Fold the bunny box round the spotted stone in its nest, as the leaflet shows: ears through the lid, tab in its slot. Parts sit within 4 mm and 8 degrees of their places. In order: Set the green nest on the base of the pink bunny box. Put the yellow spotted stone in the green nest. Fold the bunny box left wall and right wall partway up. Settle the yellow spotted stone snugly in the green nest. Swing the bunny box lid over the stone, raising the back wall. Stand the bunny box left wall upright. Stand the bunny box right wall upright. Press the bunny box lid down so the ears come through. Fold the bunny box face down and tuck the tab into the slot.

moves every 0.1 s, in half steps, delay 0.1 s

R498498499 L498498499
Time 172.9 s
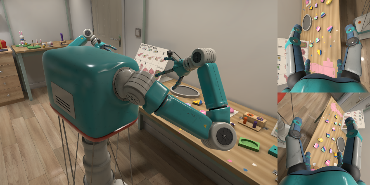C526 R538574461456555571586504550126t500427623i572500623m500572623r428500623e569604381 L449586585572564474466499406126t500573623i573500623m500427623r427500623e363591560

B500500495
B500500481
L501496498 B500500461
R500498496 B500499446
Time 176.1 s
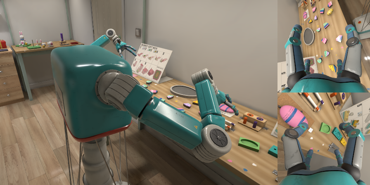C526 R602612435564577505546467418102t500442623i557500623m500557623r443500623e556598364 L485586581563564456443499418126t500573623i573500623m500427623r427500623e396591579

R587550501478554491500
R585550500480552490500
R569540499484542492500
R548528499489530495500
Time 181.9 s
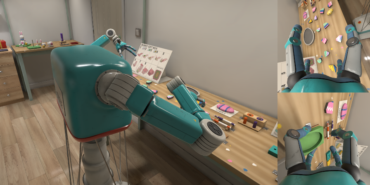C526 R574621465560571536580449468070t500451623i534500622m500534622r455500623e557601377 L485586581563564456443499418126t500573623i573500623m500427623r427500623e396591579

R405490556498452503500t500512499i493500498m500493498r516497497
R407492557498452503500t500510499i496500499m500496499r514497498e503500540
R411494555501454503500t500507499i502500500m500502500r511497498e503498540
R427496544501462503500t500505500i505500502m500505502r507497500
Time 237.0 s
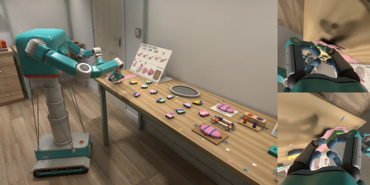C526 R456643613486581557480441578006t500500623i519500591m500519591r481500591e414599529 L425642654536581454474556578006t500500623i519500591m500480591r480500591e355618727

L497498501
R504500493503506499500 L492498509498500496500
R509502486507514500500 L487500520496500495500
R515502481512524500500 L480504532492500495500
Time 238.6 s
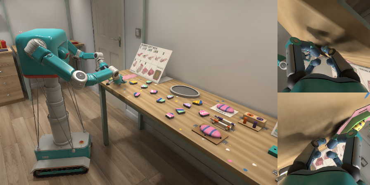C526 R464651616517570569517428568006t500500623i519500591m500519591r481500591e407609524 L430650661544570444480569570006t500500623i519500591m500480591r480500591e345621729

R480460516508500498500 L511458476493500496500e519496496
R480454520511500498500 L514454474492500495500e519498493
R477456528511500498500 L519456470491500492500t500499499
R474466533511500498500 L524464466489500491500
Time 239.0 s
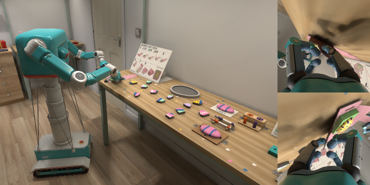C526 R460643620519565574516424563006t500500623i519500591m500519591r481500591e406610522 L433643655547566441482572567008t500502625i519500591m500480591r480500591e349621727

R472472537512500496500 L525472464489500491500r501500499
R474482533511500498500 L524480466493498493500t500494497
R476488530508498498500 L519488470493498496500t500493496
R478496527506500499500 L517496473495500497500t500493496
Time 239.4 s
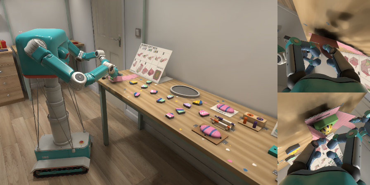C526 R454638627520558579514419557006t500500623i519500591m500519591r481500591e405612524 L439637648551559437486578562010t500504625i519500591m500480591r480500591e354623722

R482498522t500500501 L514498478498500496500
R495498504503500499500 L500500496t500497498
R511500483 L485500516498500499500
R527508458 L469506542
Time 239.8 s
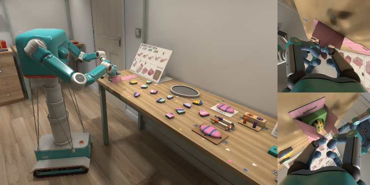C526 R451637631520556581514417554006t500500624i519500591m500519591r481500591e404613525 L442637644552556436488579560003t500497622i519500591m500480591r481500591e356624719

R536508443 L461508561t500501500e450486549
R532492435 L466492573502500501500t500502502
R521470437t500500499 L481472578504500505500t500503502
R508462446501502503500 L509470575504500505500
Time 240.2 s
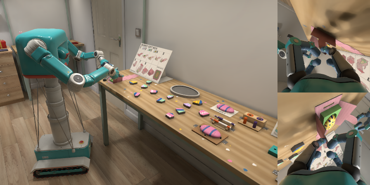C526 R458638620520556581514417554006t500500624i519500591m500519591r481500591e404612519 L435637656552556436488579560004t500498622i519500591m500480591r481500590e347621728

R499466457502504508500 L538482567505502503500
R492474469503506514500 L566502561
R486482474504508517500 L583518552502500504500
R482488477504510517500 L589526542500496507500
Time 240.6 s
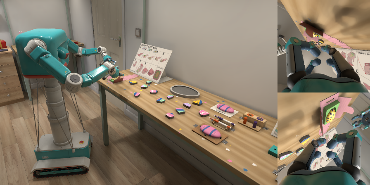C526 R459631610519556581520417552006t500500623i519500591m500519591r481500591e403609511 L442634671550560437486577562006t500500623i519500591m500480591r481500590e350614733

R481486478504510517500 L590530533496492510500
R482486477504510519500 L588540522490486515500
R479486477504510519500 L583546515487482520500
R482488479505510515500 L567540507487484520500
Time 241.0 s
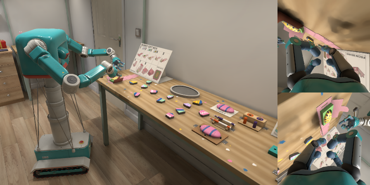C526 R455629605518556581535419548006t500500623i519500591m500519591r481500591e401609505 L462642678548561437477578558006t500500623i519500591m500480591r481500590e365613726

R488490485502508511500 L546526506490488515500
R493494493 L523512505
hold
R497496501 L498500499500498500500
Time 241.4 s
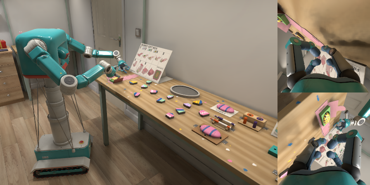C526 R453628602518556581544422544006t500500623i519500591m500519591r481500591e399609502 L473648680547562437464579550006t500500623i519500591m500480591r481500590e375611717

hold
hold
hold
Rt500489504i503500509m500503509r497500509
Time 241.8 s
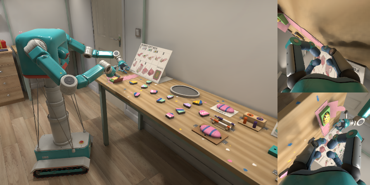C526 R452627602518556581544422544006t500500623i519500591m500519591r481500591e399608502 L473649680547562437463579549006t500500623i519500591m500480591r481500590e375611717

Rt500468508i517500526m500517526r483500526
Rt500445505i539500532m500539532r461500532
Rt500442497i548500522m500548522r452500522
Ri535500508m500535508r465500508
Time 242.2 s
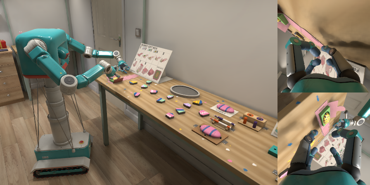C526 R452627602518556581544422544071t500459631i543500621m500544621r457500621e399608502 L473649680547562437463579549006t500500623i519500591m500480591r481500590e375611717

Rt500478493i520500499m500520499r480500499
hold
hold
R498496511494496501500t500503500i496500500m500496500r504500500
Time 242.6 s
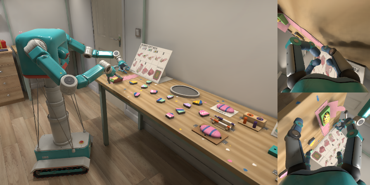C526 R452627602518556581544422544126t500428623i571500623m500572623r428500623e399608502 L473649680547562437463579549006t500500623i519500591m500480591r481500590e375611717

R498494525486494500500t500515500i488500500m500488500r512500500
R500494538475490498500t500513500
R501494548468488499500t500510499i490500499m500490499r510500499
R499494549467488500500t500505499i490500499m500490499r510500499
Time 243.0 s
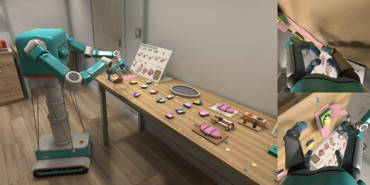C526 R452627608513566574541429557106t500441624i560500624m500561624r439500624e404605507 L473649680547562437463579549006t500500623i519500591m500480591r481500590e375611717

R499496549465486499500t500504500i489500500m500489500r511500500
R499498547465486499500t500504500i488500500m500488500r512500500
R499500547465486499500t500505500i488500500m500488500r513500500
R498504544465486499500t500507500i488500500m500488500r512500500
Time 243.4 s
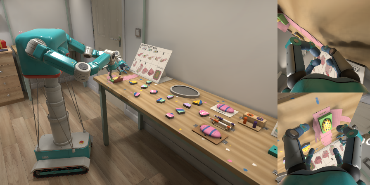C526 R452628618507583555534446577088t500446623i548500623m500548623r452500623e415595523 L473649680547562437463579549006t500500623i519500591m500480591r481500590e375611717

R498504544466486497500t500508500i495500500m500495500r505500500
R498506541466488497500t500509500i495500500m500495500r505500500
R499510539466488497500t500509500
R497514538465486499500t500501500i495500500m500495500r505500500
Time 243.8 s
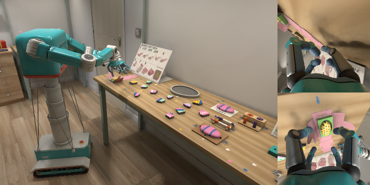C526 R452630627504595532525468591070t500456623i540500623m500540623r461500623e420587542 L473649680547562437463579549006t500500623i519500591m500480591r481500590e375611717

R498514537465486499500t500503499i490500498m500490498r510500498
R497516534468488499500t500501500i498500500m500498500r501500500
R497518527472490499500t500507499i495500499m500495499r505500499
R498520515484494499500t500503501i505500501m500505501r495500501
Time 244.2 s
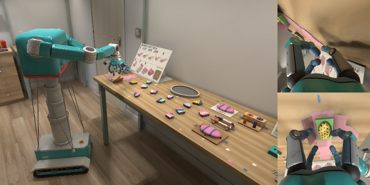C526 R452634634502600508516492598061t500460623i534500623m500534623r466500622e417580563 L473649680547562437463579549006t500500623i519500591m500480591r481500590e375611717

R498520506494496498500
R499522502 L498496499
R499520502498500499500i502500500m500502500
R499516502
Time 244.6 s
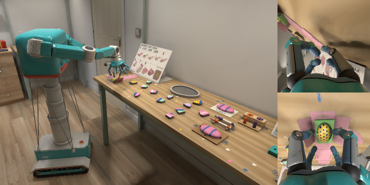C526 R452639635503600503513497599062t500462624i537500623m500537623r463500623e414580572 L473648680547562437463579549006t500500623i519500591m500480591r481500590e375611717

R498510499
R498504499
hold
hold
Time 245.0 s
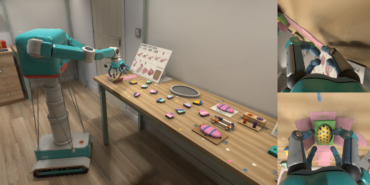C526 R452642635503600502513497599062t500462624i538500623m500538623r462500623e413581573 L473648680547562437463579549006t500500623i519500591m500480591r481500590e375611717

hold
R498502499
R497506501
R497510501500498500500
R497512501
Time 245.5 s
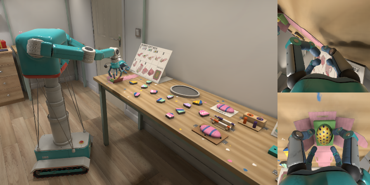C526 R452643636503600502513497599062t500462624i538500623m500538623r462500623e412582573 L473648680547562437463579549006t500500623i519500591m500480591r481500590e375611717

R500512500
R500510500
R498506499
R497502501
